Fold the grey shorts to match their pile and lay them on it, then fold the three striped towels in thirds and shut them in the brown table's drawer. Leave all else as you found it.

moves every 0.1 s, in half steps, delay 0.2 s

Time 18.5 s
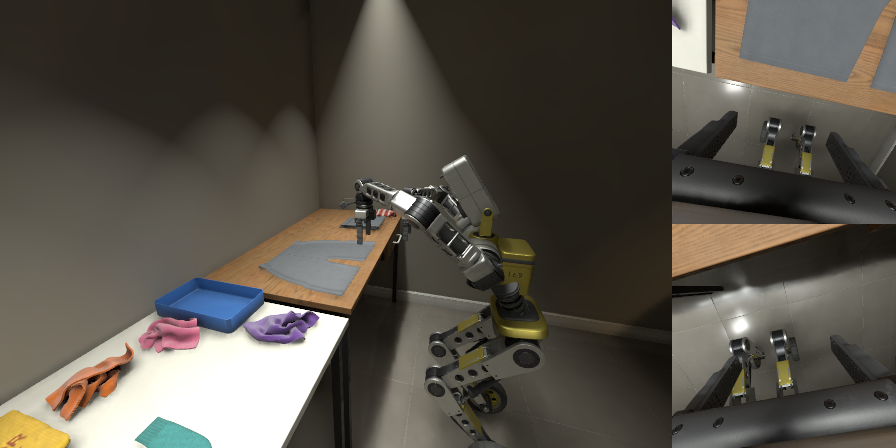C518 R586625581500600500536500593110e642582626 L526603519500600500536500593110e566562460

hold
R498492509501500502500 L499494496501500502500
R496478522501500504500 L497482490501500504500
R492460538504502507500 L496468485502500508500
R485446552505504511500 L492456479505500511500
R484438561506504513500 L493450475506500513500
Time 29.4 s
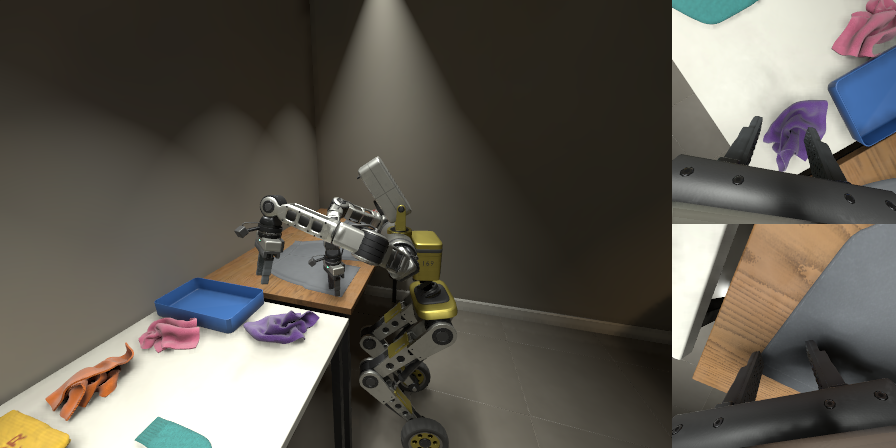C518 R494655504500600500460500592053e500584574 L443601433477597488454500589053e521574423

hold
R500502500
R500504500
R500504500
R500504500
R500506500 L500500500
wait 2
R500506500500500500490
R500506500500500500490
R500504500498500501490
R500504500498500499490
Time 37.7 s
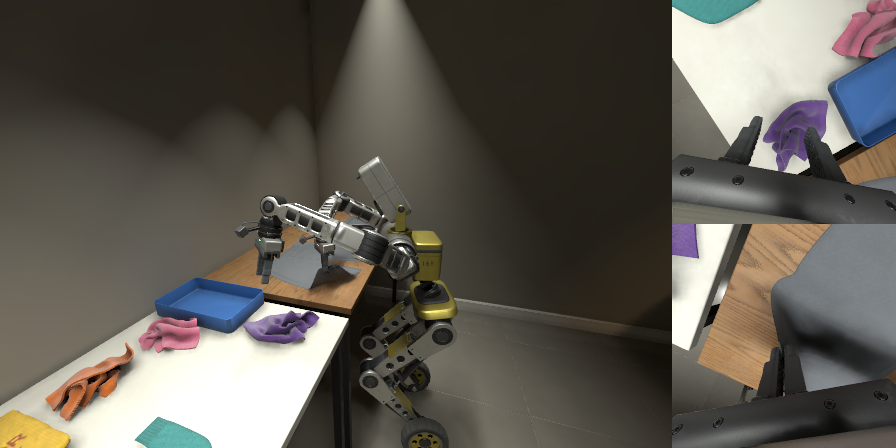C518 R485635515500600499460501591004e502578586 L444601433477597488454500589053e521574423

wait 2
B499500499
B499500493
B500500481
R499500502 L499500502 B501500468
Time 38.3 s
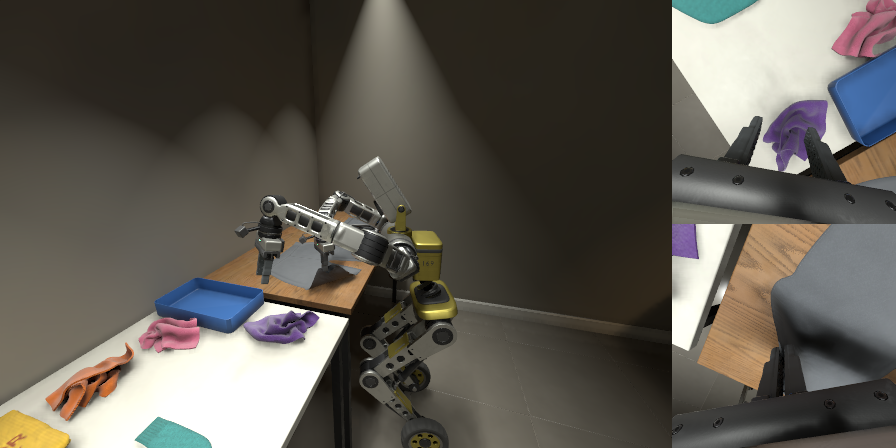C518 R485636516500600499460501592004e502578586 L443601433477597488454500589053e521574423

B500500456
L499500502 B500500445
B500500437
R501500502 L499500502 B500500431
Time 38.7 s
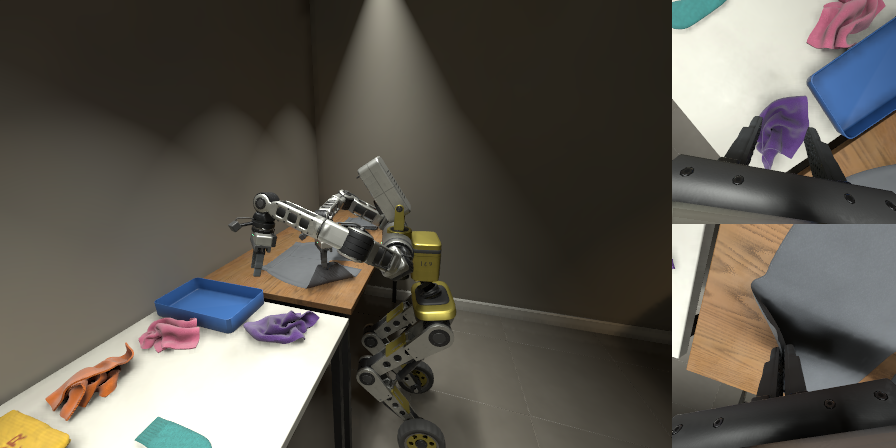C518 R484636526500600499470501595004e507578592 L434601448476597491464500593053e512574428

R501500502 B500500427
B500500426
B500500427
B500500431
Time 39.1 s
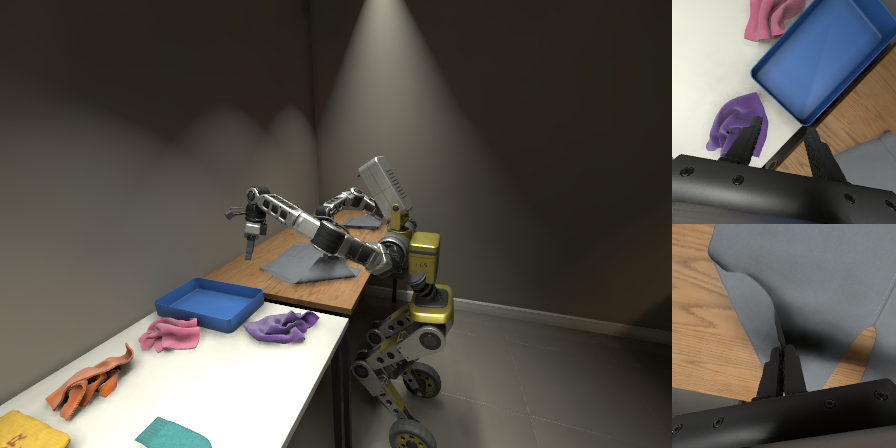C518 R485636545500600499491501600004e522578605 L419601480475597496484500599053e492574444

B500500437
B500500446
B500500456
R499500498 B500500468
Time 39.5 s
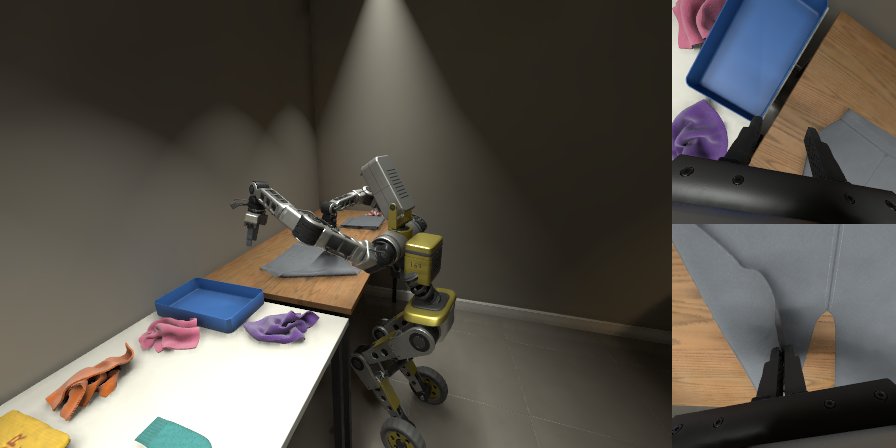C518 R491636565500600499513501599004e542578616 L412601516474597501507500600053e473574467

L499500498 B500500481
L501500496
R499500498
L499500498
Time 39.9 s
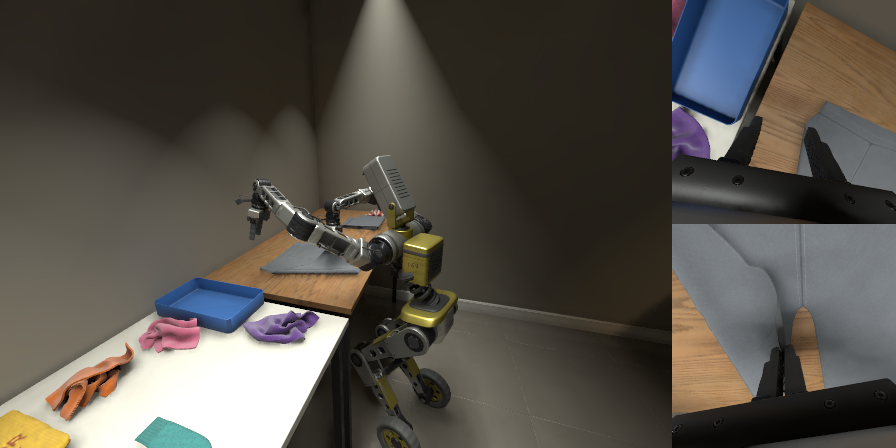C518 R493636570500600499520501598004e548578618 L412601527474597503513500599053e470574474

hold
hold
hold
L500512515500502500500
L498524530501506502500
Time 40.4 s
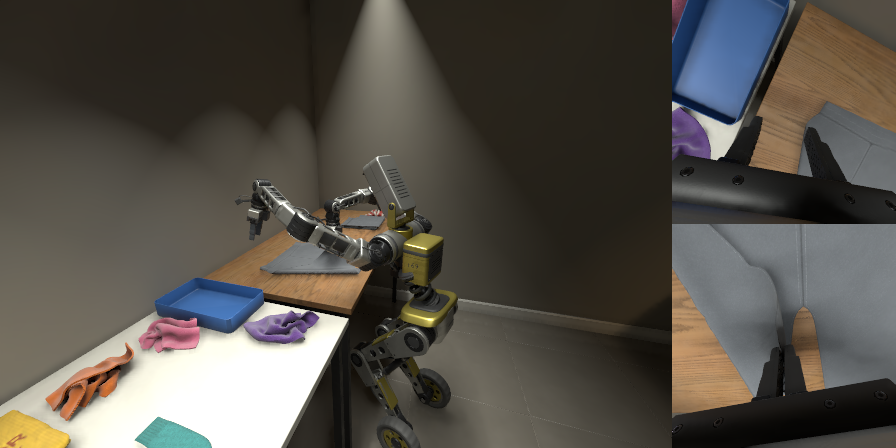C518 R493636570500600499520501598004e548578618 L412601526474597503513500599053e470574473

L496538547501508504500
L498548559501510504500
L497554565501512504500e478522527
L495554566501512504500
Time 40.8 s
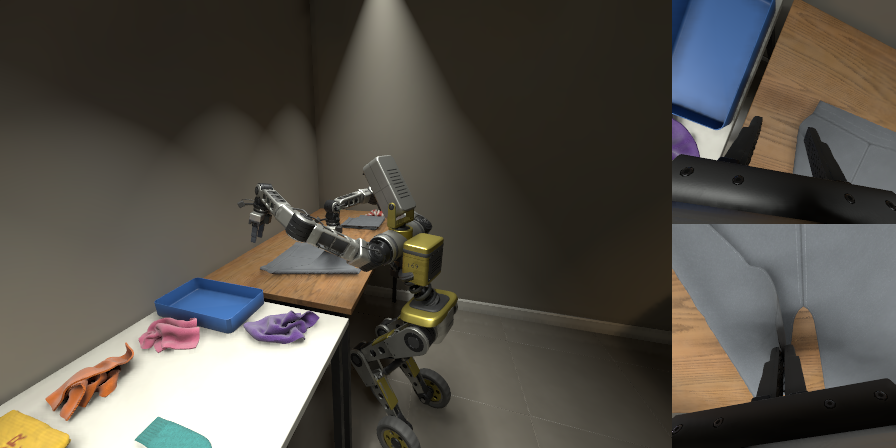C518 R493636570500600499520501598004e548578618 L411607534473596505518500598053e468575475

L495554566501512504500
L497552565502512506500
L497554565502512506500
L497554563503512503500
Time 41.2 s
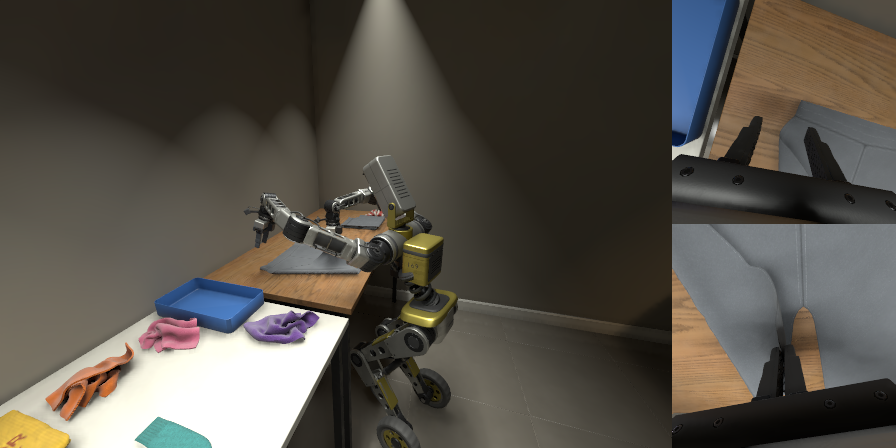C518 R493636570500600499520501598004e548578618 L411619548471595508527500596053e464579482

L496556559503510503500
L495560551501508504500
L497570540
L497574528
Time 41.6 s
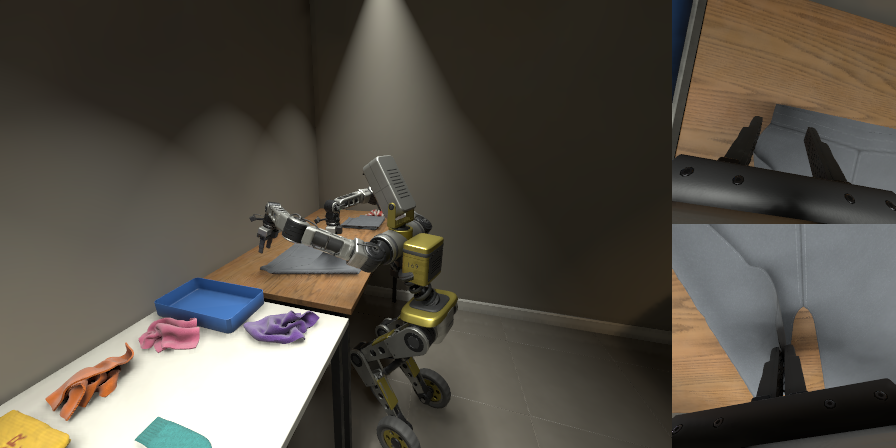C518 R493636570500600499520501598004e548578618 L410633563468594512535500594053e461583493

L498562517e494516514
L499544511
L502522506
L501508502
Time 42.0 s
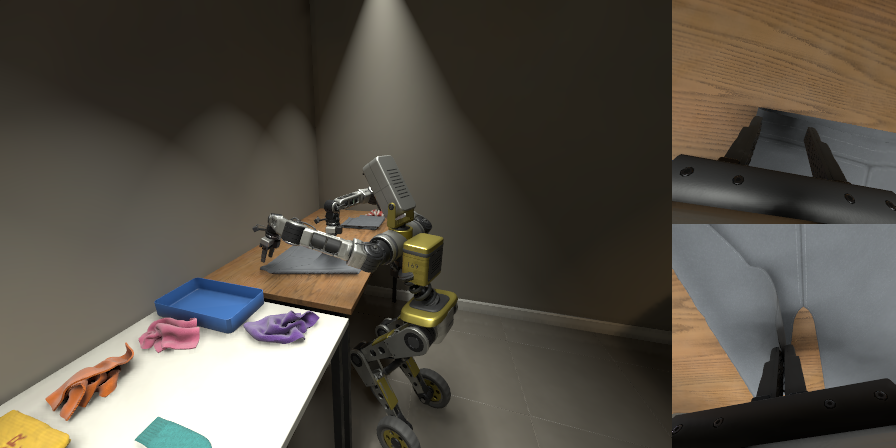C518 R493636570500600499520501598004e548578618 L410645567468594512535500594053e459587496

hold
hold
L499522496500502500500
L498542492
L498534494
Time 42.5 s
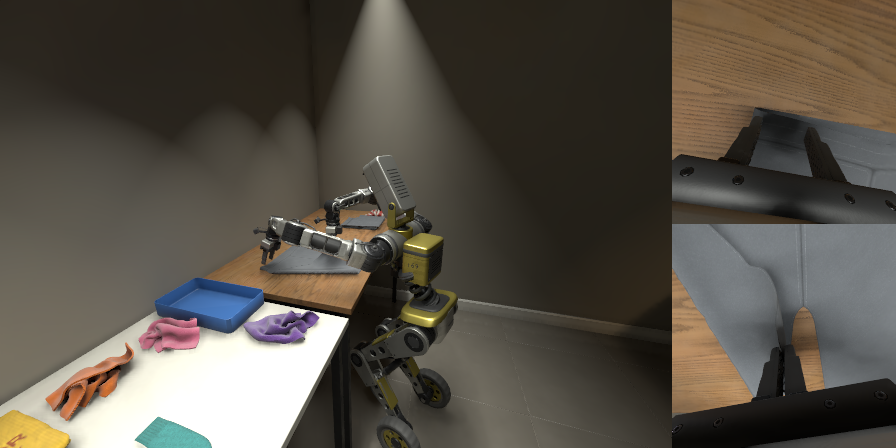C518 R493636570500600499520501598004e548578618 L410648568468594512535500594053e459589497

L499510498
hold
hold
hold
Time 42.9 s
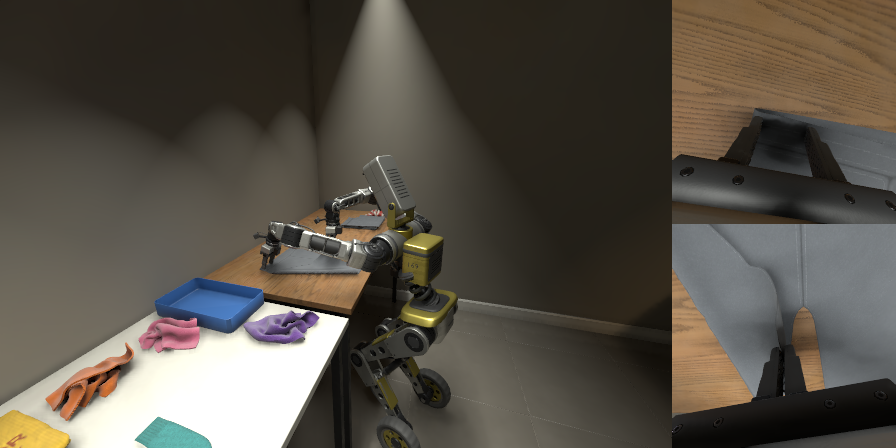C518 R493636570500600499520501598004e548578618 L409653567468594512536500593053e458590496

L500502500
L500504500
L500506500
L500506500
hold
L500504500
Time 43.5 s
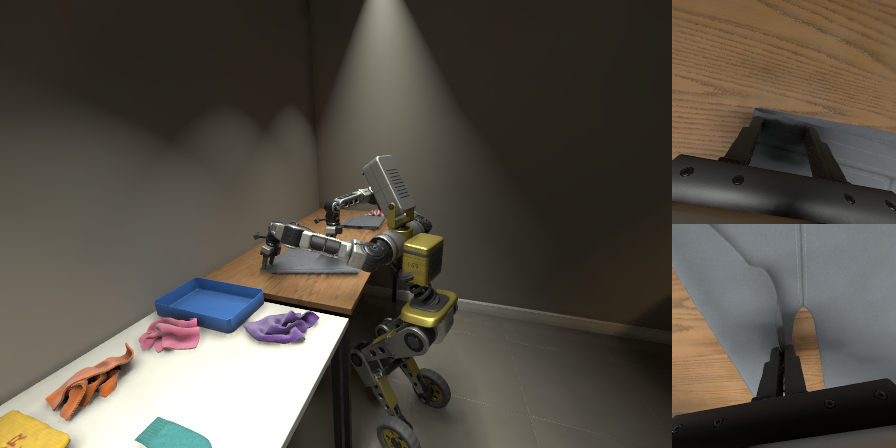C518 R493636570500600499520501598004e548578618 L409654567468594512536500593053e458591496

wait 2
L500504500500500500490
L500504500500500500490
L500504500500500500490
L498506499500500500490
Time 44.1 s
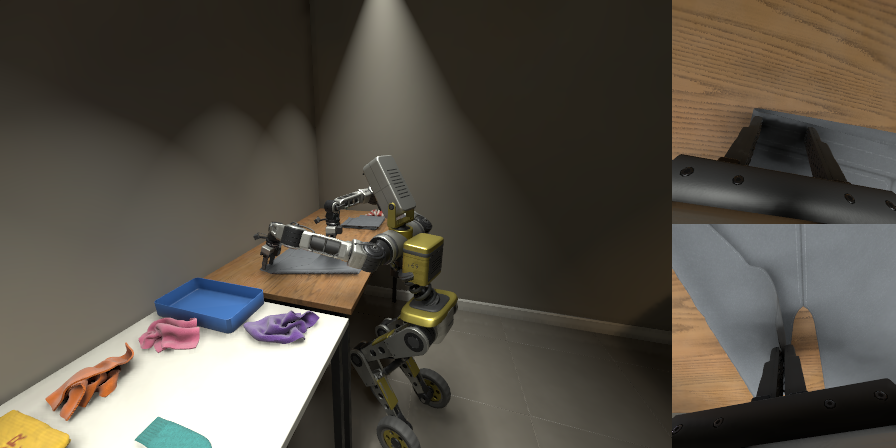C518 R493636570500600499520501598004e548578618 L410654567468594512536500593043e458591496

L499506498500500500490
L499506498500500500490
L498506499499500498490
L498506499499500498490
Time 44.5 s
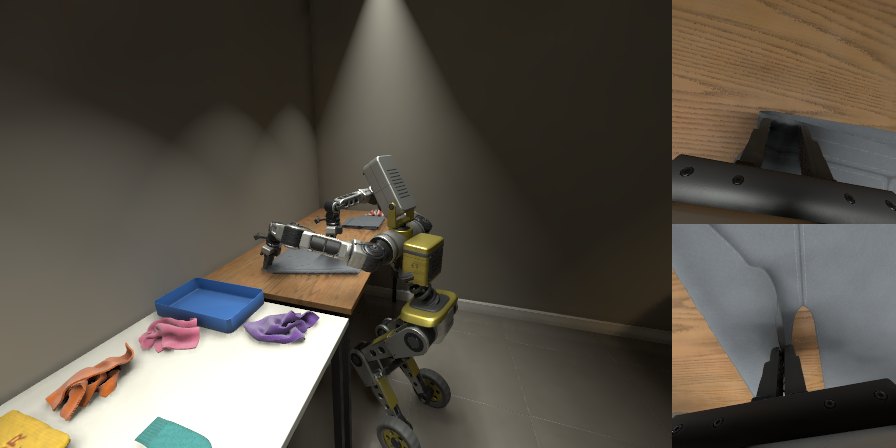C518 R493636570500600499520501598004e548578618 L410654567468594513536500593033e458591496

L500506500500500500490
L500506500500500500490
L498506499498500501492
L498506499498500501493
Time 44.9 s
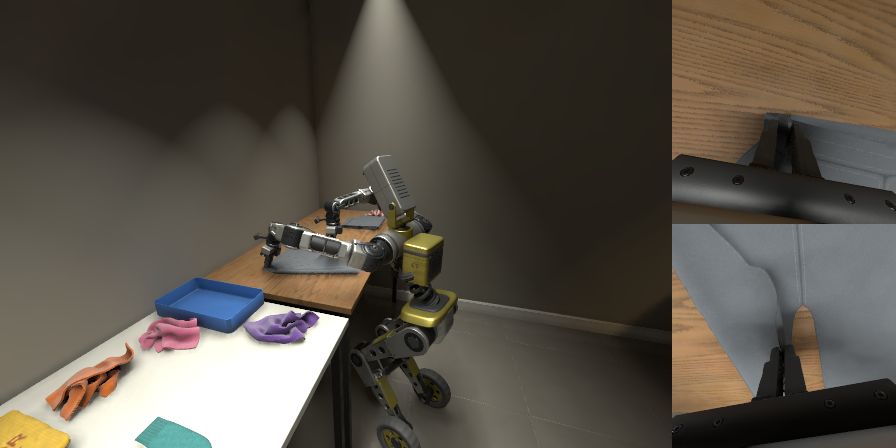C518 R493636570500600499520501598004e548578618 L410654567468594513536499593014e458591496

L498506499500500500493
hold
hold
hold
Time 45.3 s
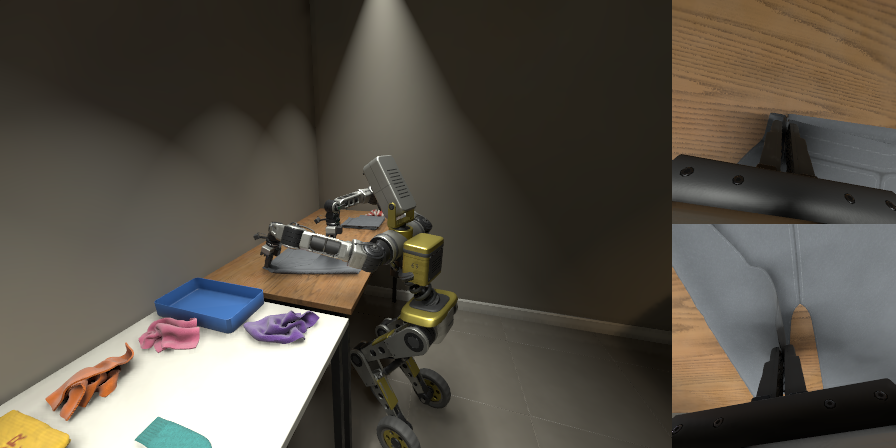C518 R493636570500600499520501598004e548578618 L410654567468594513536499593008e458591496

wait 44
R504486501500502500500 L501494504498498501500
R509470504500506500500 L503480510499498502500
R517456508500508500500 L505462519502496506500
R522446511502510499500 L507450527502496508500
R525444516502512499500 L511448532502496508500
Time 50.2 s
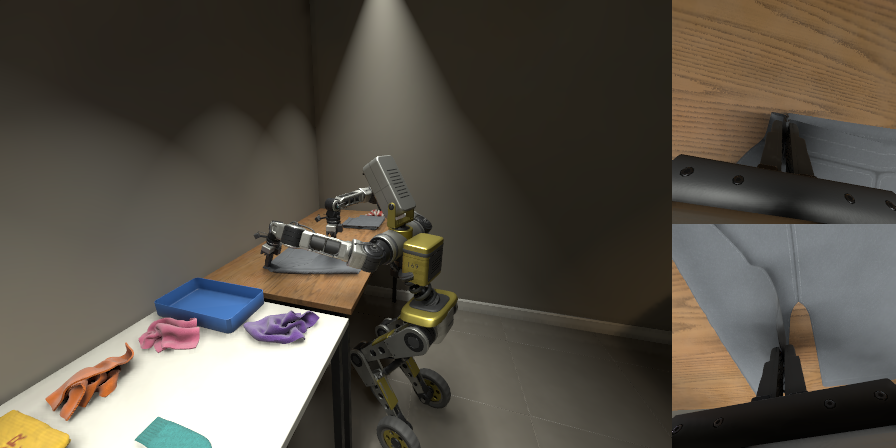C518 R495631571499600499522501597004e550575618 L410651568467594512535500594006e459589497

R528450519499512498500 L512452534500496506500
R533454522498514501500 L511454539502496506500
R538456525496516501500 L512456544502496506500
R541458528494516502500e551480527 L513458548502496506500
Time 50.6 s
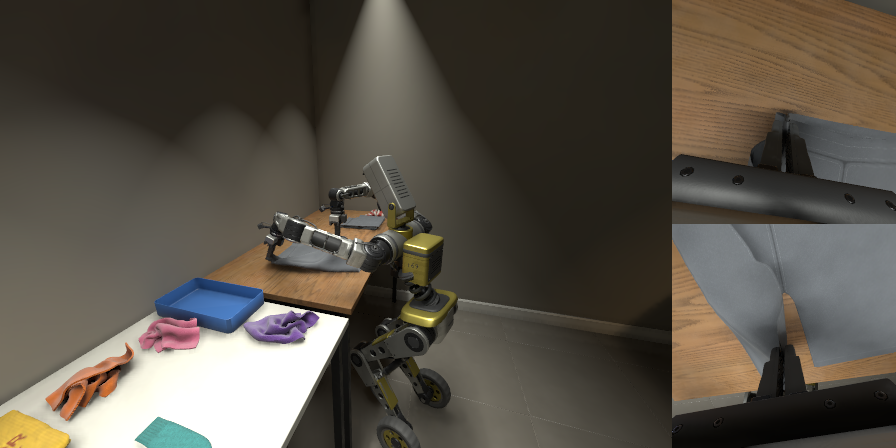C518 R500621573500600500530500596004e555571620 L412642574462592512533501595006e460585501

R543462534494516502500 L512462553502496506500
R542470538494516502500 L512468553502498508500
R538478541494516502500 L512478551502498508500
R533492545492516502500 L511490549502498506500
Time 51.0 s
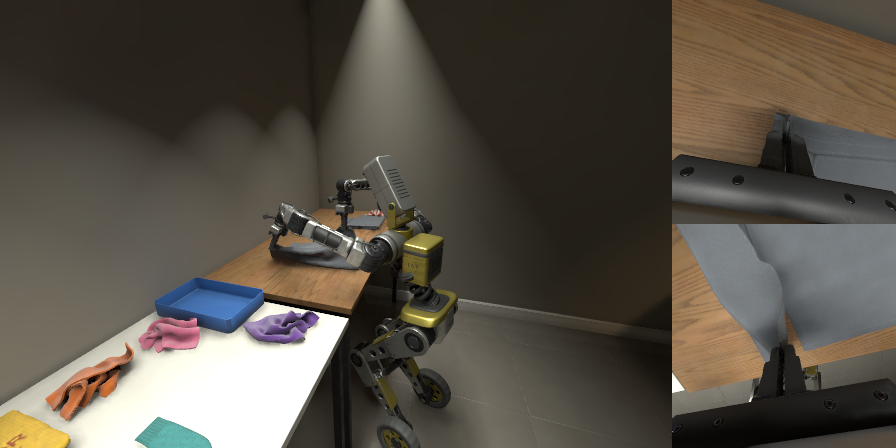C518 R510611581497600496542505590004e569567628 L415632586457590512529501596006e464581513

R527502546491516505500 L511498547502498506500
R524512549489518507500e557520542 L510502545502498506500
R525518551489518507500e561524541 L510502543504496505500
R525524551489516507500e561530539 L509502541
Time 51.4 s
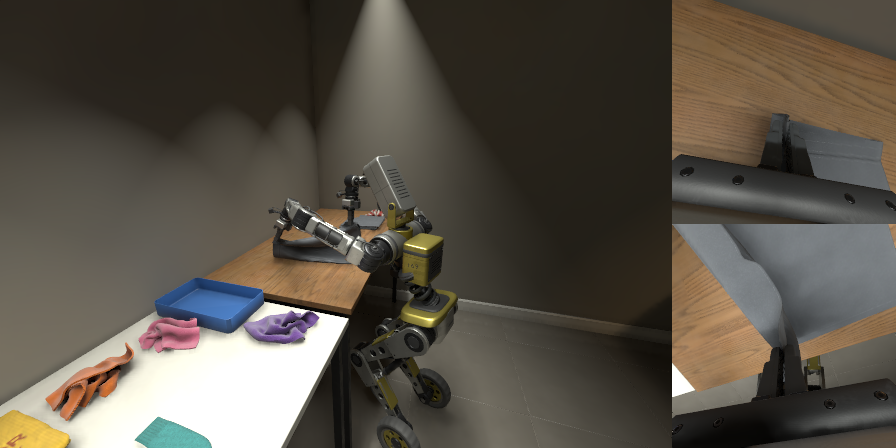C518 R517610590493599490553512584004e580571637 L418630597453588513528501596006e467582523

R523528552489516507500 L509504541501498504500
R523528552489518507500 L509506539502498506500
R520528550489518507500 L510506537502498506500
R520530549490516509500 L510510535502498506500
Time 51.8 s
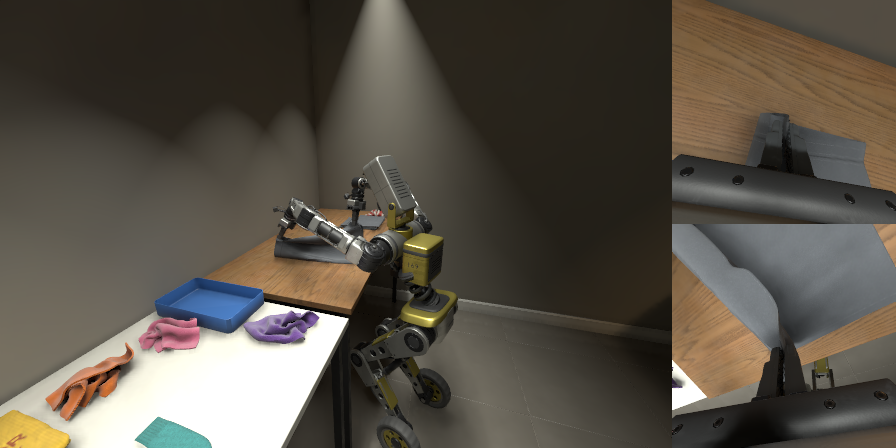C518 R521614600486598484561521576004e591576643 L420630605451586513526500597006e470583529

R517532547490514509500 L508516535
R517536545492514508500 L507522533501498504500
R517538545492514508500 L509526533501498504500
R516540543492514510500 L509528531501498504500
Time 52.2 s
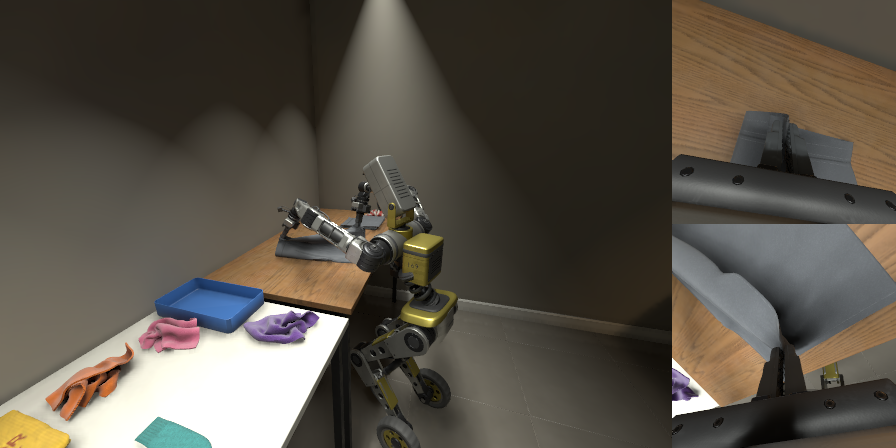C518 R526621611477595479568531566004e603585649 L423632613448584513525500597006e473586537

R516542543492514510500e559536502 L507530531501498504500
R516540543492514508500 L506528529501498504500
R516540543492514508500 L508526529501498504500
R516542541492512508500 L508524529
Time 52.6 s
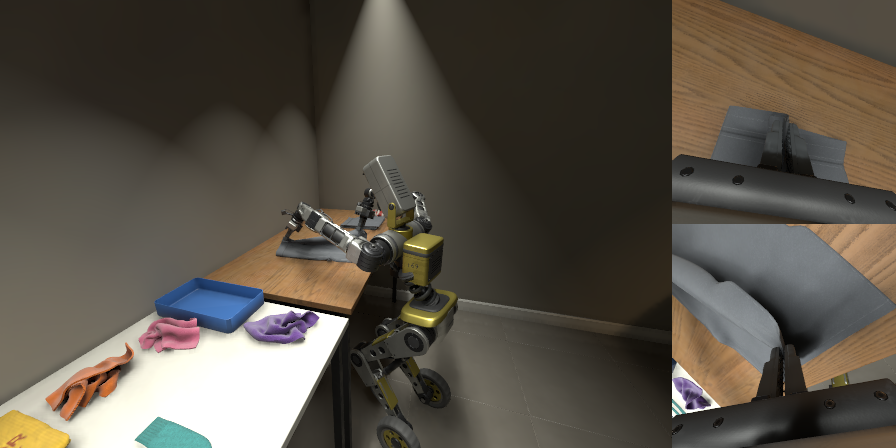C518 R529630621468591476572540556004e616594650 L425639620446583512523500597007e477592544

R513542540494512508500 L506522529
R511534532497510505500 L504516524
R509524525499506502500 L502512516
R506512513499504502500 L500506506
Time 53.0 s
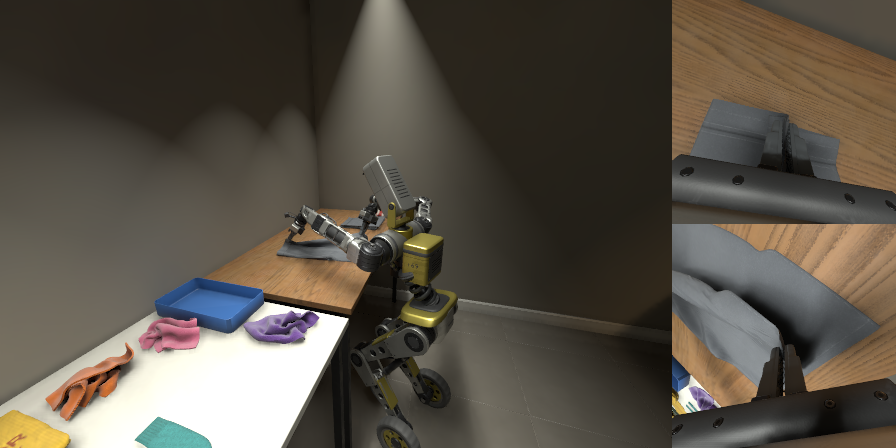C518 R532639630459588474574548546004e626602649 L426644626444582512522500598007e483598552

hold
L498500501
hold
hold
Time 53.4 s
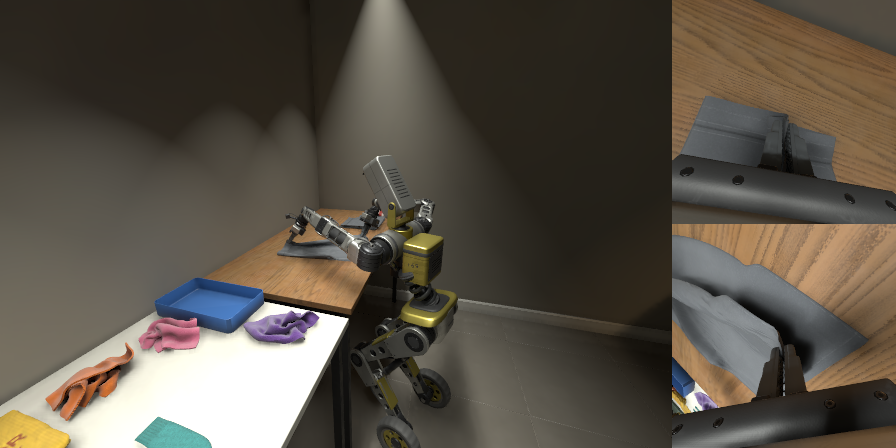C518 R534643633456586475575550543004e629605648 L427646628444582512522500598007e486602555

hold
hold
R500500500
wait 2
R502504501 L502502501
R505510503 L505504505
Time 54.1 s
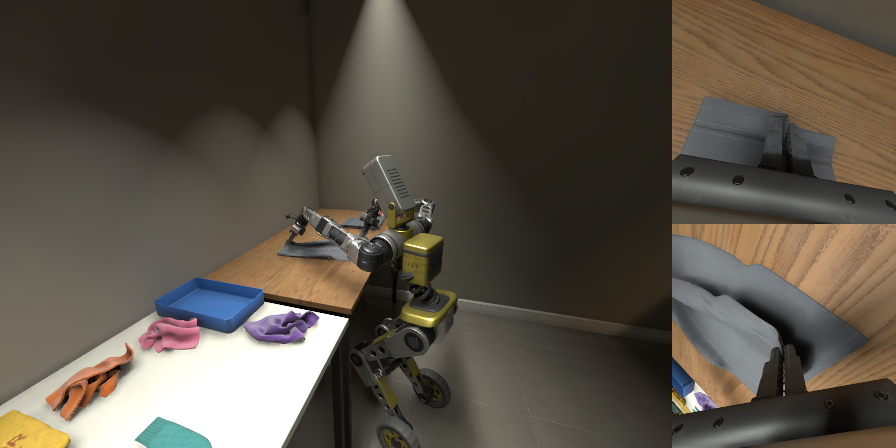C518 R534642633456586475575550543004e629605648 L427646628444582512522500598007e486602555

R508516506 L509508510
R508520508 L514512515
R508522508 L514512515
R508522506 L514512513
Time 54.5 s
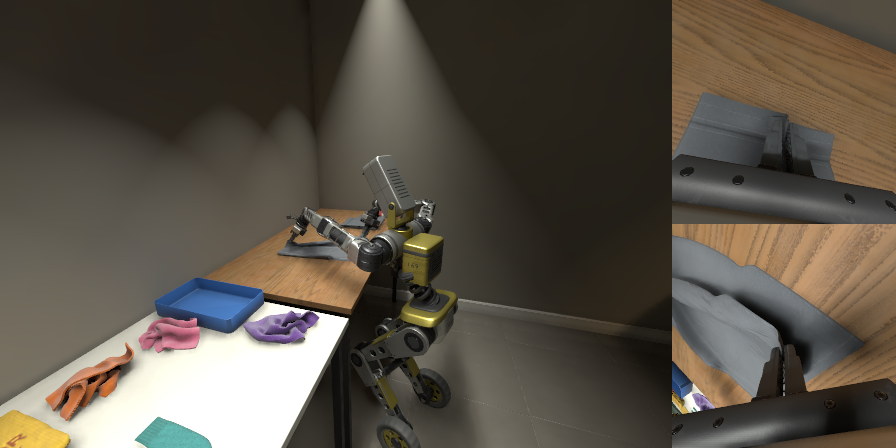C518 R535646634457587475575550543004e631606648 L429647630444582512522500598007e488604557

R508520506 L511512511
R505514505 L509508510
R503506503 L505504505
hold
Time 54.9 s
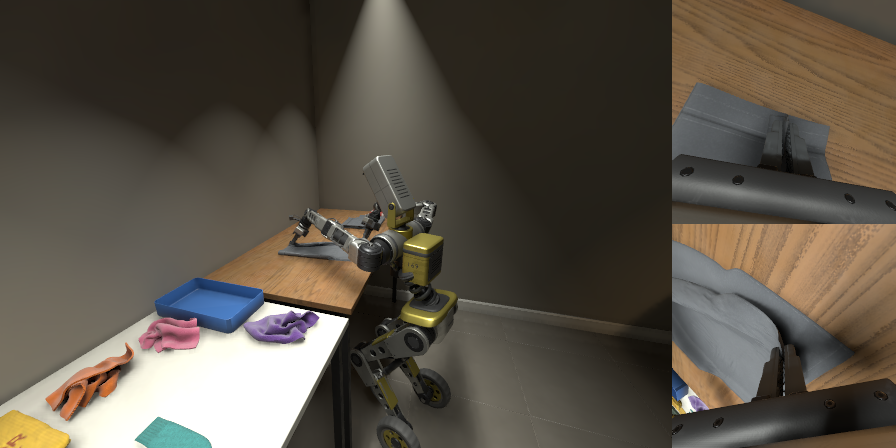C518 R536650635457587475575550543004e632607647 L431649632444582512522500598007e492607560

R500500500
hold
R500500500500500500535 L501500502500500500537
Le510508508
R502498501 L502500501e520514511
R502496501 L503500503500500500500e517512508
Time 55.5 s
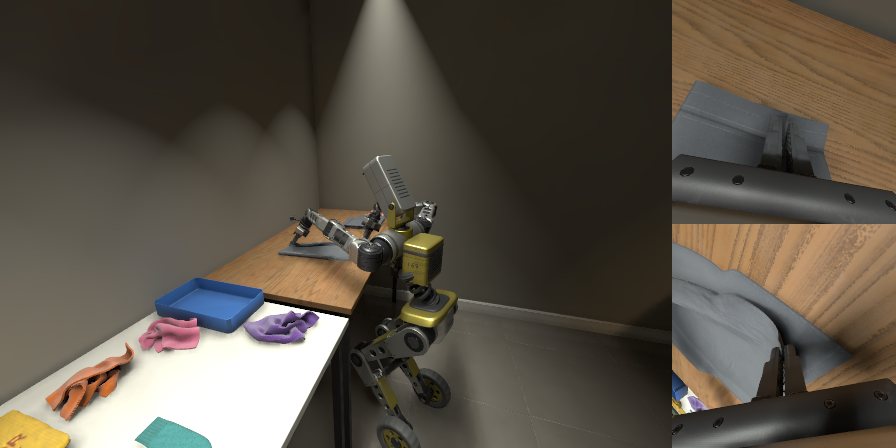C518 R537650636457587475575550543004e632608647 L432650633444582512522500598017e494608561

R502494501 L504498505e502502501
R504494501 L500498500e495496497
R505494503 Le493498496
R503494503
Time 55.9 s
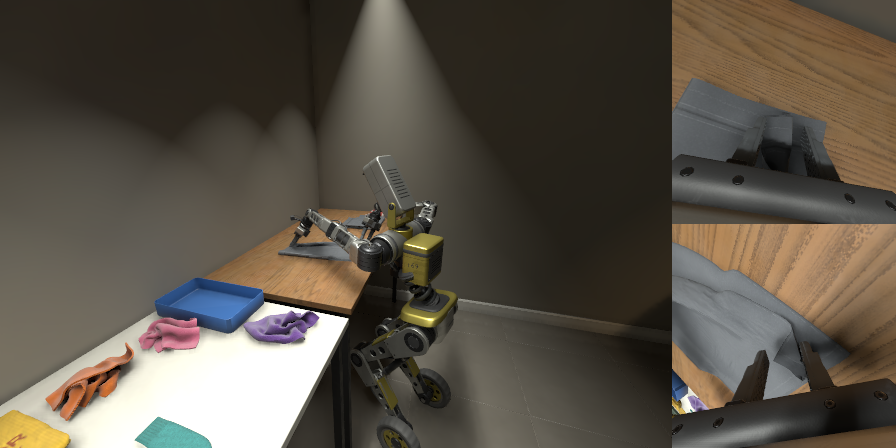C518 R537649636457587475575550543039e633608647 L432650633444582513522500597044e497610563

hold
hold
R500500500
hold
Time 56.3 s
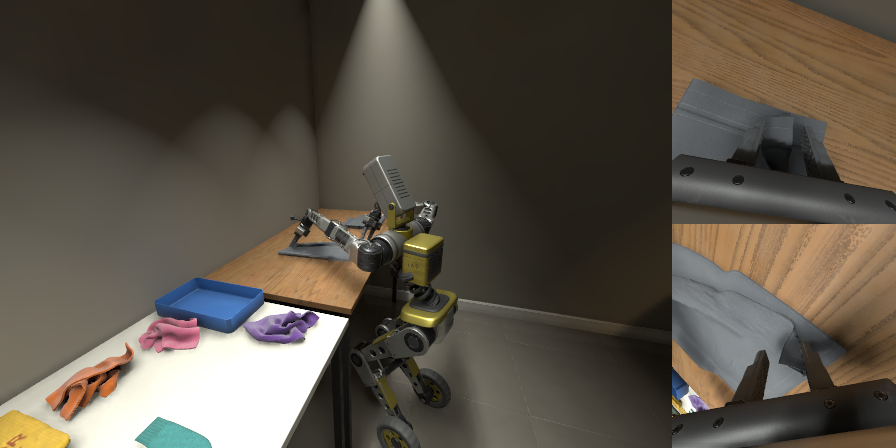C518 R538648636457587475575550543039e633608647 L432649633444582513522500598043e496609562

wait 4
R500502500504500493514 L497502505502504499514e469480479
R500504500507500488500 L499502502506508498500e436454457
R499508498512498482500 L500500500510510497500
R502510501514500475500 L504506499510514497500
R503506503515500473500 L505502505513516496500
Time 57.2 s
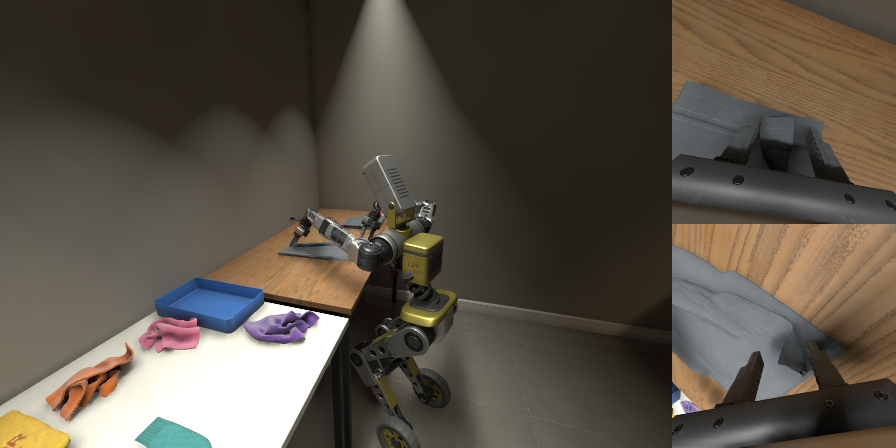C518 R538649636464591479579541546053e629606648 L432650633446582518527496596057e486602555

R507506504514500475500 L504502505513518496500
R514506506512500482500 L506500515512520497500
R522506513507500488500 L510496528512524497500
R532504518506500490500 L515496537513526496500
